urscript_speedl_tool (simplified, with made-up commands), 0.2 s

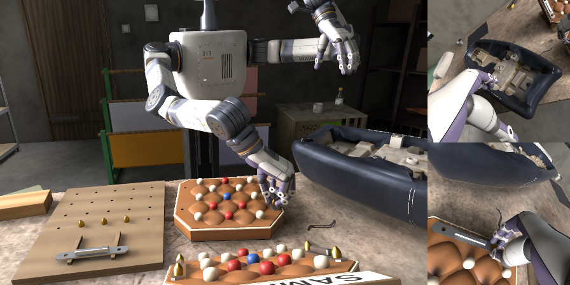R 131 377 602, 0 100 0, 99 0 -17, 5, tips 15 35 125, 24 56 125, 7 55 126, -10 41 60, -21 40 54. L 344 126 912, 0 100 0, -38 0 92, 96, tips 15 12 123, 21 -106 124, 4 -106 125, -13 -107 122, -28 -104 102. Base. Camera 436, -1 36 93, 100 2 0

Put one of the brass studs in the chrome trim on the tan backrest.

right: speedl(in_tool([0.000, 0.002, 0.009, 0.00, 0.00, 0.00]), a=5)
right: rq_move(255)
right: set_thumb([0.000, 0.000, 0.000])
right: set_index([0.004, 0.002, 0.006])
right: set_middle([0.000, 0.000, 0.000])
right: set_ring([0.000, 0.000, 0.000])
right: set_little([-0.002, 0.005, -0.005])
left: speedl(in_tool([0.000, 0.000, 0.000, 0.00, 0.00, 0.00]), a=5)
left: rq_move(0)
left: set_thumb([0.000, 0.000, 0.000])
left: set_index([0.000, 0.000, 0.000])
left: set_middle([0.000, 0.000, 0.000])
left: set_ring([0.000, 0.000, 0.000])
left: set_little([0.000, 0.000, 0.000])
set_base([0.000, 0.000, 0.00])
